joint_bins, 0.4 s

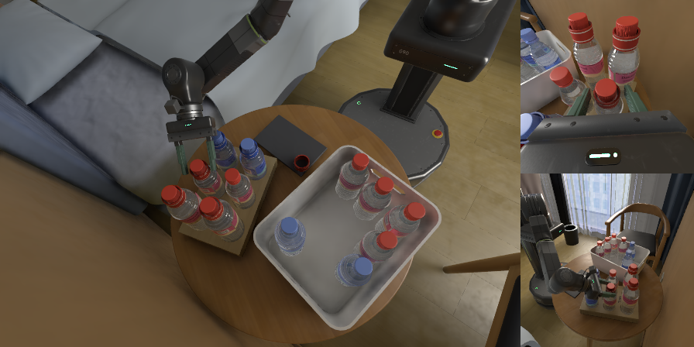R joints 42 85 34 -116 -68 -111, 781 -358 866, 66 53 -54, 63 -78 0, 62. Torso joints 484. Camera 899 -9 1450, -28 -32 -90, -54 83 -12

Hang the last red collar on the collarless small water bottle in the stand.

131 119 138 128 126 125 143 128
